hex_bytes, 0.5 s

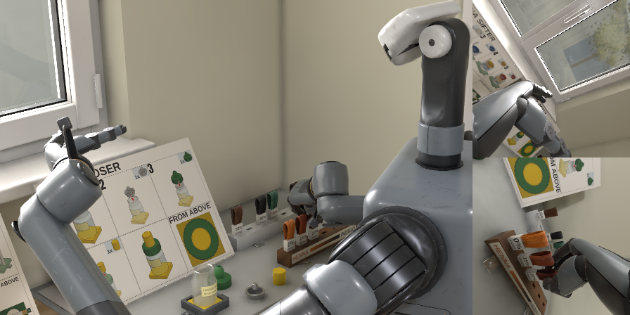R 160 746 1702, 34 78 52, -75 -11 65, 14, tips 16 32 124, 25 62 125, 6 62 125, -14 43 56. L -258 401 1282, 45 -12 89, 85 -25 -46, 96, tips 17 13 122, 29 -106 123, 6 -107 125, -18 -107 121. Camera 839, -1 33 94, 100 3 0

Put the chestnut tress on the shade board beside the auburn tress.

800800800800800800ABC80C79E80080F87180180085E7FF8007EA871800800801800800800000800800800800800800800800800800800800
